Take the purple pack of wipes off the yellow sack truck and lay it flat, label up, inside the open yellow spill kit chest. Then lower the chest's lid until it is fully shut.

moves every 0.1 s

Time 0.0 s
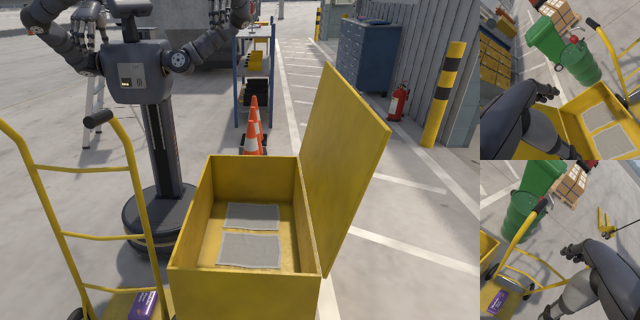C529 R386532502500600500492500400096t515488623i521606624m504606625r487607622l472604602e315513547 L480520529500600500508500600096t515512623i521394624m504394625r487393622l472396602e500521613

hold
Lt500501499i500498499
Lt500508497i500491496m500495498r500498499
Lt499515492i500484491m500490494r500492495l499495497
Lt501520487i500478485m500481487r500485490l499489492
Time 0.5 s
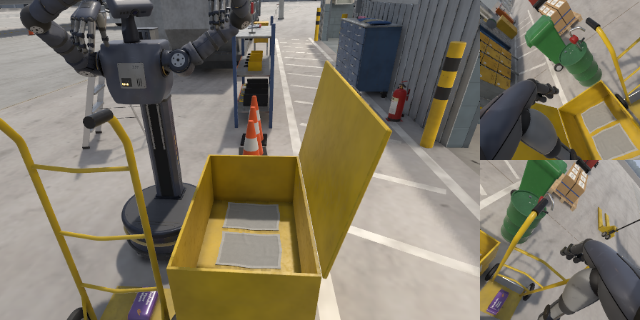C529 R386532502500600500492500400096t515488623i521606624m504606625r487607622l472604602e315513547 L480520529500600500508500600096t515519620i521388622m504389623r487391620l472395602e500521613

Lt499517487m500481486r500483488l498482484
Li500490490m500487490l499487487
Lt500506494i500495494m500494494r500492494
Lr500494495l499495494
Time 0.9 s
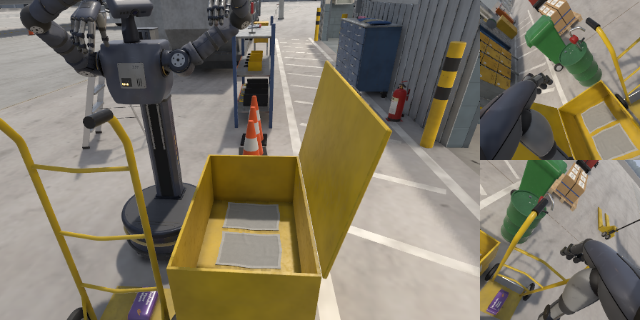C529 R386532502500600500492500400096t515488623i521606624m504606625r487607622l472604602e315513547 L480520529500600500508500600096t514536607i521371608m504371609r487374608l470378587e500521613

Lt501500499m500499499l500498497
L497504496499503500500l500498498
L492511490497507500500l500499499
L487519484495511500500l500499500
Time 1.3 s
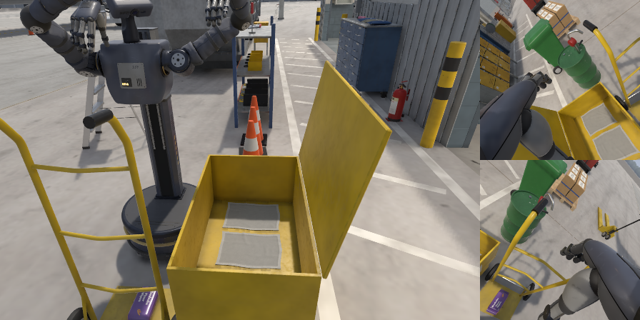C529 R386532502500600500492500400096t515488623i521606624m504606625r487607622l472604602e315513547 L478522527500600498513502599096t515536606i521370607m504370608r487369605l469375583e501522612

L484525480494514499500
L482529479493516499500
L481532479493517500500
L481535480493518500500
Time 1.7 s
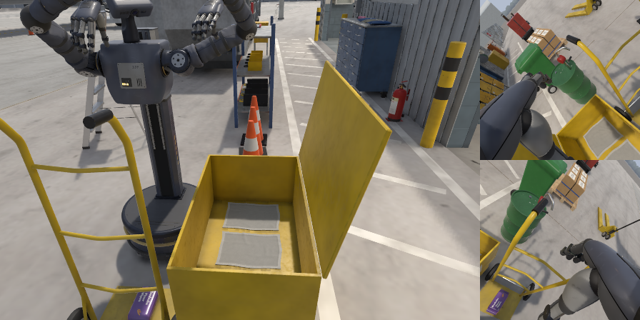C529 R386532502500600500492500400096t515488623i521606624m504606625r487607622l472604602e315513547 L471534518500599488535511593096t515536606i521370607m504370608r487369605l469375584e507532606

L482537481493518499500
L483539482493518499500
L483540484492518500500
L483543486493518500500
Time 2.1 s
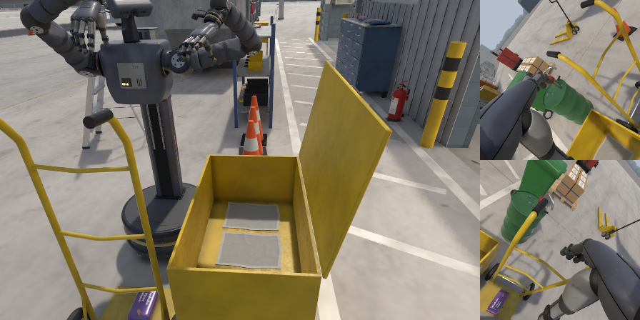C529 R386532502500600500492500400096t515488623i521606624m504606625r487607622l472604602e315513547 L463551510496598479558519579096t515536606i521370607m504370608r487369605l469375584e512549598

L483545487493518499500
L483548489493517499500e496578467
L483550491493517499500e489579472
L484553493494517499500
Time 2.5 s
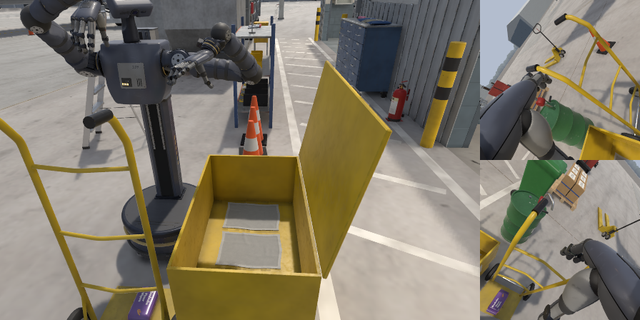C529 R386532502500600500492500400096t515488623i521606624m504606625r487607622l472604602e315513547 L456571504491595470577526559096t515536606i521370607m504370608r487369605l469375584e511579586

L484553496494516499500
L484553499495515499500
L486553500495514498500
L486553501495514498500
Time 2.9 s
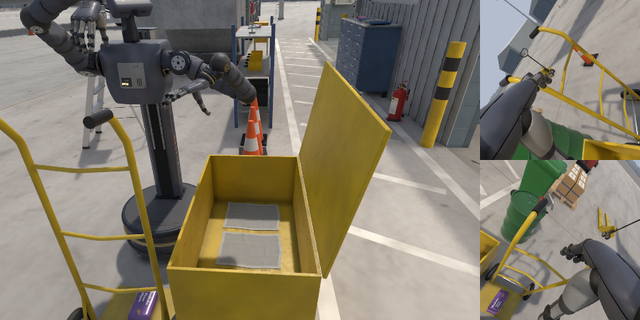C529 R386532502500600500492500400096t515488623i521606624m504606625r487607622l472604602e315513547 L449594503485593465588528537096t515536606i521370607m504370608r487369605l469375584e504600586

L485553502496513498500
L485553503496512498500
L485553504496511498500
L485553505497510498500
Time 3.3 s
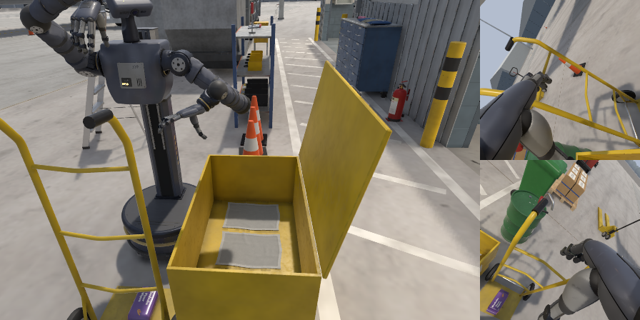C529 R386532502500600500492500400096t515488623i521606624m504606625r487607622l472604602e315513547 L443617504481591462594527519096t515536606i521370607m504370608r487369605l469375584e498613591

L484553505497509498500
L483552505497509497500
L482552506498508497500
L482552506498507497500
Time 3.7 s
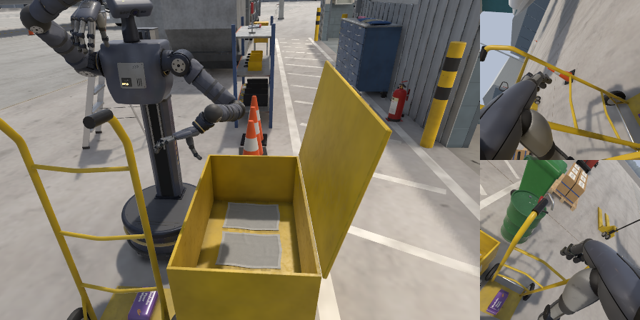C529 R386532502500600500492500400096t515488623i521606624m504606625r487607622l472604602e315513547 L435640506480590461597524505096t515536606i521370607m504370608r487369605l469375584e492621595

L480551505498506497500
L479550504498506497500
L477550503499505497500
L475549501499504496500
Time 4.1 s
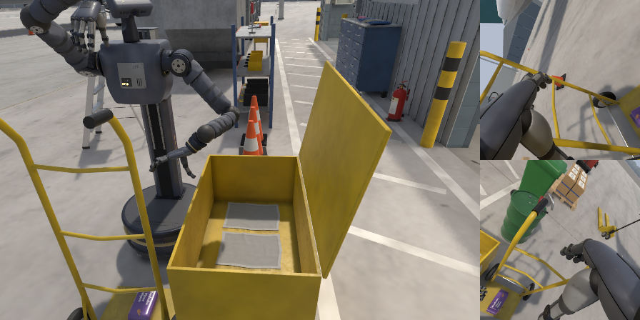C529 R386532502500600500492500400096t515488623i521606624m504606625r487607622l472604602e315513547 L426662508480590461598520496096t515536606i521370607m504370608r487369605l469375584e484628596

L473547500499504496500
L471546499499503496500
L469546497499503496500
L467543494499502495500
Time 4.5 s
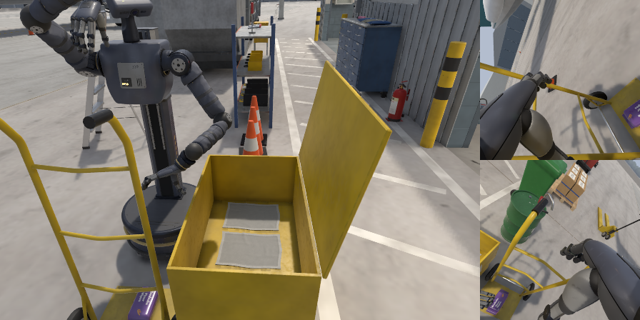C529 R386532502500600500492500400096t515488623i521606624m504606625r487607622l472604602e315513547 L414682507484591461599514491096t515536606i521370607m504370608r487369605l469375584e474635593

L465541493499501495500
L463539491500501495500
L461538488500500495500
L460535485499500495500e458511480
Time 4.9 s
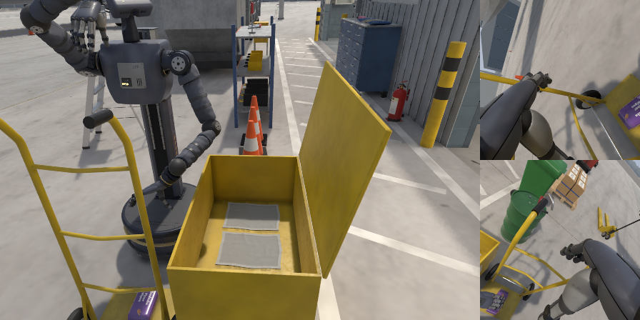C529 R386532502500600500492500400096t515488623i521606624m504606625r487607622l472604602e315513547 L399699502490592461599506490096t515536606i521370607m504370608r487369605l469375584e460641585

L458532484499500495500
L458529482500499495500
L459526480500499495500
L462522481500499496500
